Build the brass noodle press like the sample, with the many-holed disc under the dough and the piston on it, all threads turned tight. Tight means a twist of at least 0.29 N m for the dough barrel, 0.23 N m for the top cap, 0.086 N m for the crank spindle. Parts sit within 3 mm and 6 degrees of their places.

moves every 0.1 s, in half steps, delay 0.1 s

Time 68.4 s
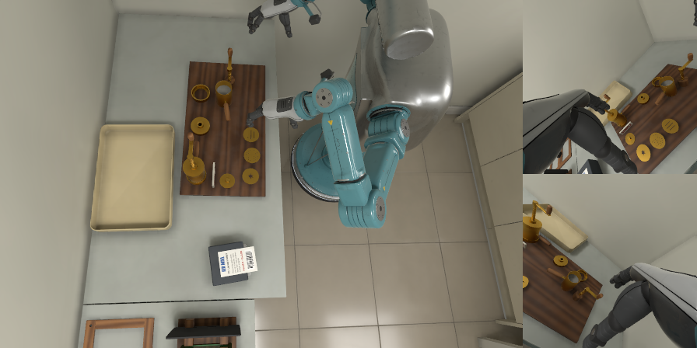C572 R528707431500600500400500508096t515488623i521606624m504606625e565675499 L529701351500600500600500492096t515512623i521394624m504394625e580688291

hold
B500503504
B501511516
B502523531
B503534545
B504542556
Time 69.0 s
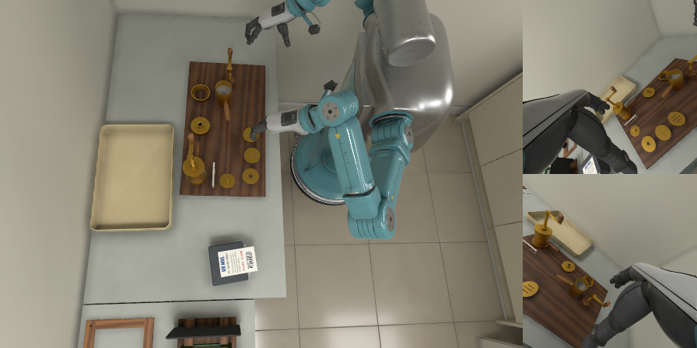C572 R526707421500600500400500504096t515488623i521606624m504606625e561675491 L531700342500600500600500496096t515512623i521394624m504394625e585688283

B504548565
B503551570
B503551570
B503549567
B503545560
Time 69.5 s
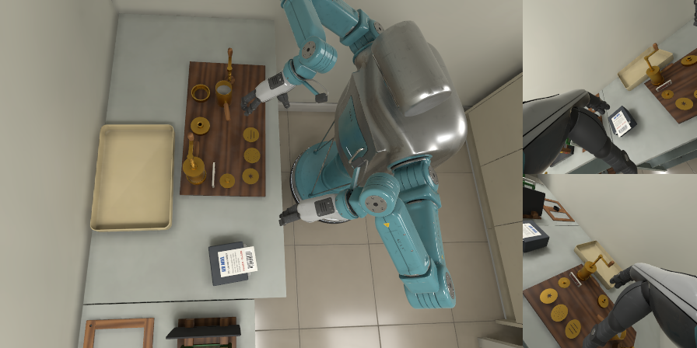C572 R526707360500600500403500477096t515488623i521606624m504606625e541675442 L551701284500600500597500523096t515512623i521394624m504394625e615688247

B502537551
B502528538
B501517524
hold
hold
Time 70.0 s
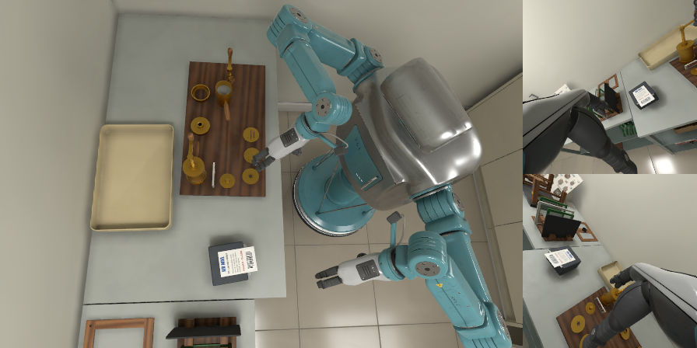C572 R533707326500600500407500463096t515488623i521606624m504606625e536675406 L570701256500600500593500537096t515512623i521394624m504394625e642688226

hold
hold
hold
hold
hold
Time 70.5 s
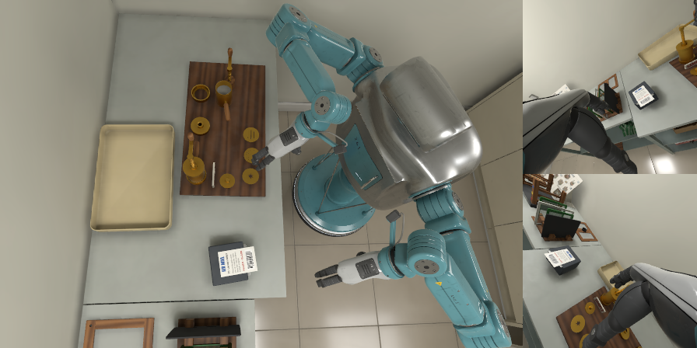C572 R533707328500600500407500463096t515488623i521606624m504606625e535675406 L569701257500600500593500537096t515512623i521394624m504394625e642688226

hold
R500502500 L499502498
Re501494502 Le506494500
R498502501e501488504 L500502500e510486499
Re503482503 Le513482501
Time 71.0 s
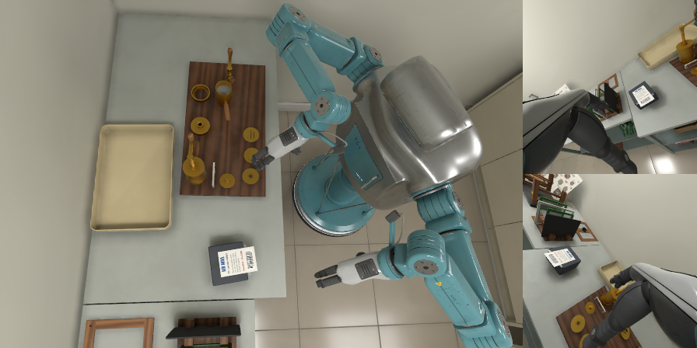C572 R532708328500600500407500463096t515488623i521606624m504606625e535675406 L569701257500600500593500537096t515512623i521394624m504394625e643688226

Re503482503 Le515480500
Re504480505 Le515478500
Re504478505 Le517474501
Re503480503 Le515476500
Re503478503 Le515474500
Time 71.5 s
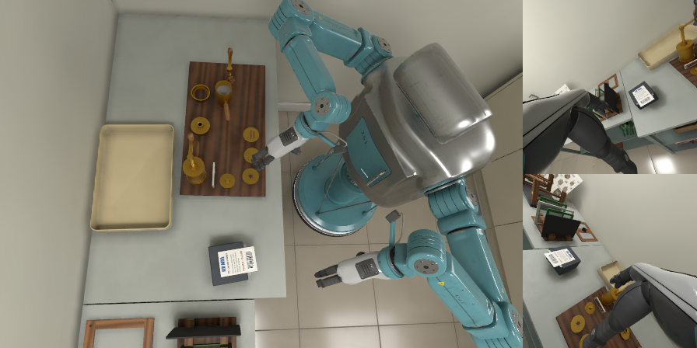C572 R533708328500600500407500463096t515488623i521606624m504606625e536669407 L569701257500600500593500537096t515512623i521394624m504394625e646682226

R500500500e503476503 Le515472502
Re503480503 L500500500e513474502
R502500499e502484501 Le509480502
Re502488501
R500498500 L500498500
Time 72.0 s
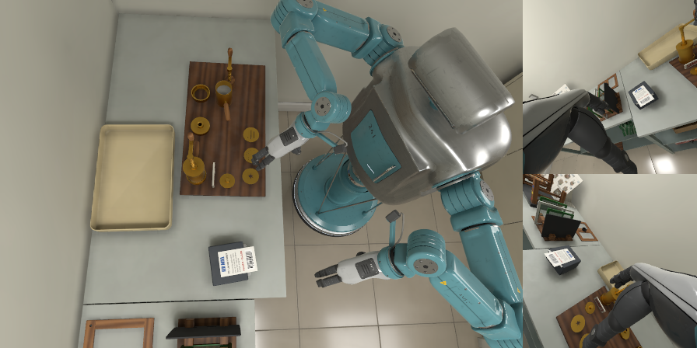C572 R533707328500600500407500463096t515488623i521606624m504606625e537664408 L569701257500600500593500537096t515512623i521394624m504394625e650676226

hold
hold
hold
R491506511500508500500t500501500i500499500m500499500
R480518524500516500500t500506501i500494501m500493500
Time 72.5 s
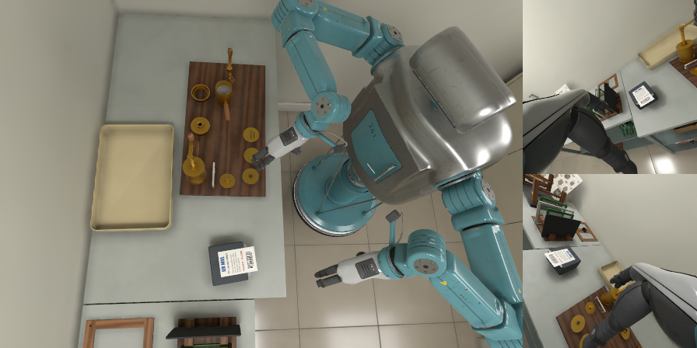C572 R533707328500600500407500463096t515488623i521606624m504606625e537663408 L569701257500600500593500537096t515512623i521394624m504394625e650675226

R468532542500526500500m500499500
R460540557500532500500t500511503i500490502m500495500
R453548568500536500500t500504500i500497500m500498500
R446552574500538500500t500503500i500497500m500495500
R444554574500538500500i500501499m500499500
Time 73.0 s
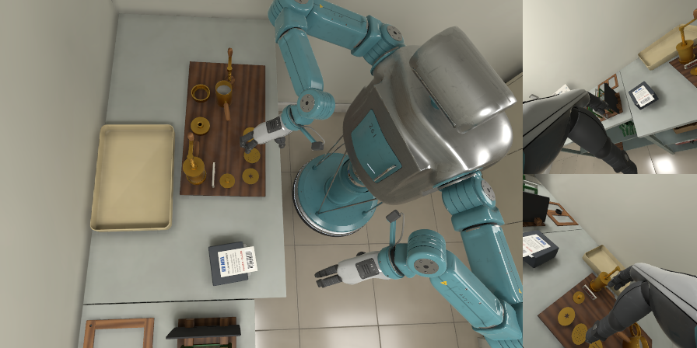C572 R523717341500600500401500489085t515498625i521596626m504600625e536668416 L569701257500600500593500537096t515512623i521394624m504394625e650675226

R446554574501538502500t500511501i500492501m500494500
R446554574502538501500t500500499i500500499m500498500
R447554576502536499500t500504500i500497500m500498500
R445554576500536500500t500494499i500504499
R444554574501538502500i500503500e504524534
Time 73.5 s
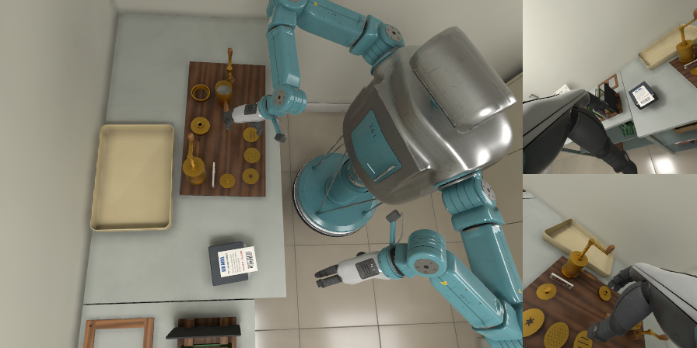C572 R509731361500600500403500522078t515502625i521593625m504596625e535676427 L569701257500600500593500537096t515512623i521394624m504394625e650675226

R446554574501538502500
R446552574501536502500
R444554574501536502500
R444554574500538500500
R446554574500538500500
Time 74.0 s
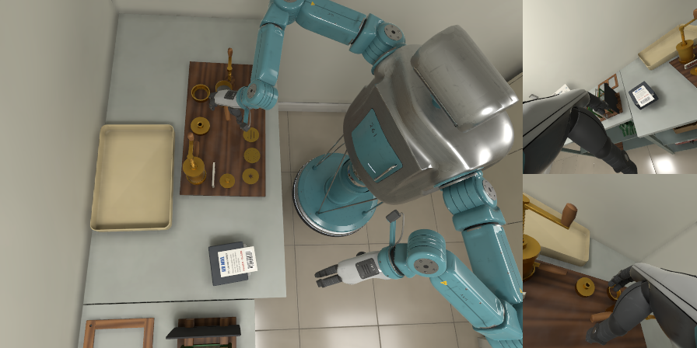C572 R496744378499600500414499550083t515498624i521596625m504596625e536683436 L569701257500600500593500537096t515512623i521394624m504394625e650674226

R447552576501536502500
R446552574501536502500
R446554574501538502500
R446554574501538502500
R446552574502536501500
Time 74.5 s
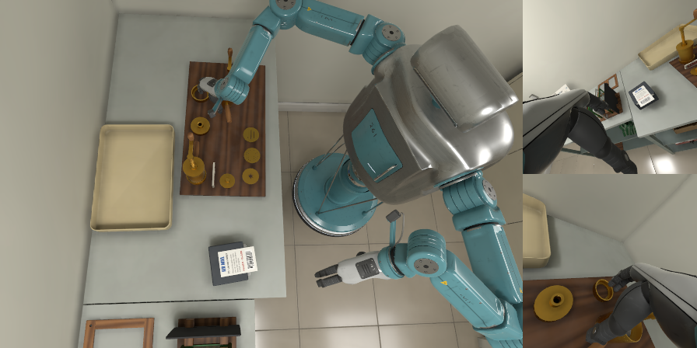C572 R480760400500600500438500579083t515498624i521596625m504596625e536691438 L569701257500600500593500537096t515512623i521394624m504394625e650674226

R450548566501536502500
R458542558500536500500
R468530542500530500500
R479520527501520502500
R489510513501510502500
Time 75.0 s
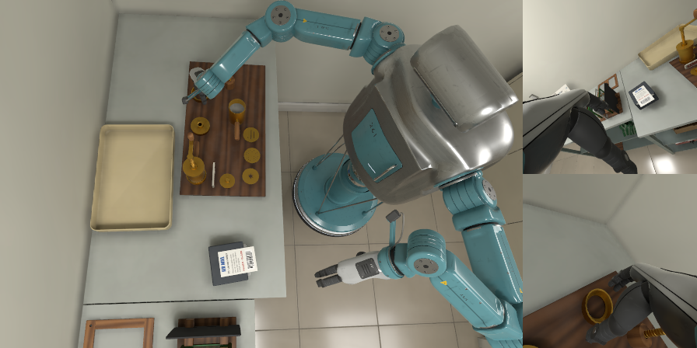C572 R469770415500600501464499593083t515498624i521596625m504596625e535698432 L569701257500600500593500537096t515512623i521394624m504394625e650674226

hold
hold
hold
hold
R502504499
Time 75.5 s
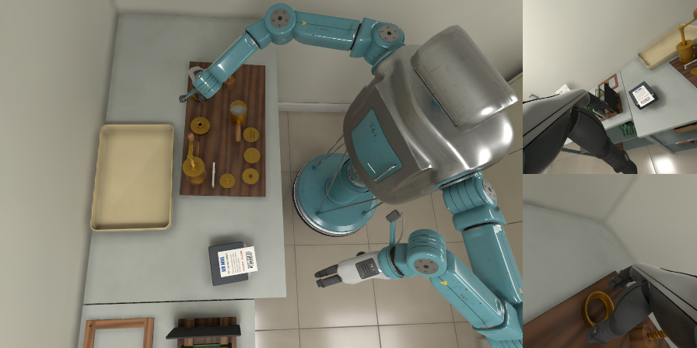C572 R468771416500600501467499594083t515498624i521596625m504596625e534699431 L569701257500600500593500537096t515512623i521394624m504394625e650674226

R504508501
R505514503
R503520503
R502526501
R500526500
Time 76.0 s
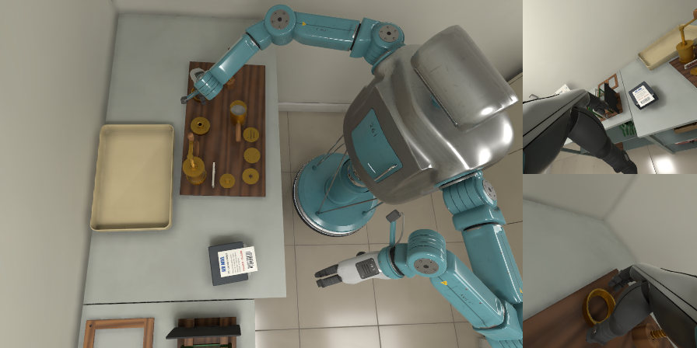C572 R469774416500600501467499594083t515498624i521596625m504596625e535701431 L569701257500600500593500537096t515512623i521394624m504394625e650674226

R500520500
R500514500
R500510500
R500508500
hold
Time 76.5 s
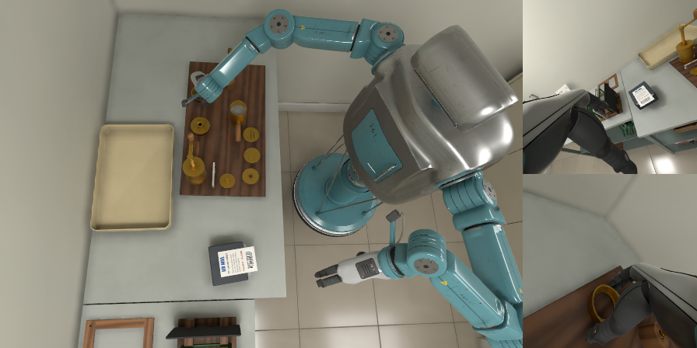C572 R469779416500600501467499594083t515498624i521596625m504596625e535703429 L569701257500600500593500537096t515512623i521394624m504394625e650674226

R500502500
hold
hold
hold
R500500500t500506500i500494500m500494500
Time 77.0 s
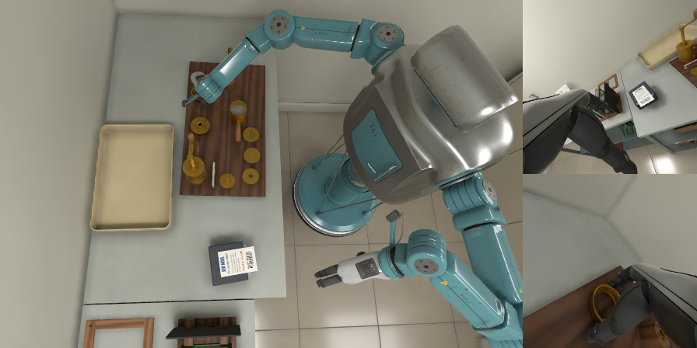C572 R469779416499600501467499594083t515498624i521596625m504596625e535703429 L569701257500600500593500537096t515512623i521394624m504394625e650674226

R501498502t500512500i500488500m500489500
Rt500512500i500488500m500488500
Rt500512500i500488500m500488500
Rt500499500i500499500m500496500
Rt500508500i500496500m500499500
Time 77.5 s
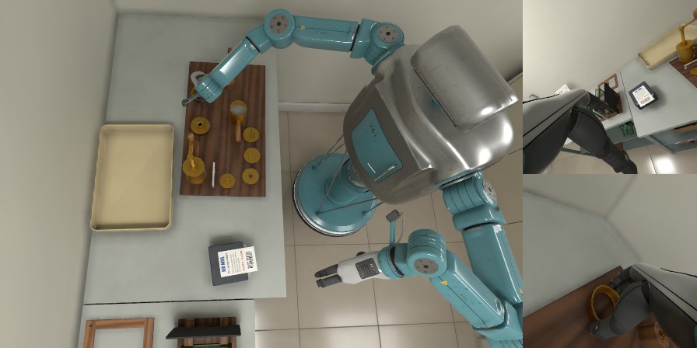C572 R469779417500600501467499594063t515506624i521585625m504585626e535703430 L569701257500600500593500537096t515512623i521394624m504394625e650674226

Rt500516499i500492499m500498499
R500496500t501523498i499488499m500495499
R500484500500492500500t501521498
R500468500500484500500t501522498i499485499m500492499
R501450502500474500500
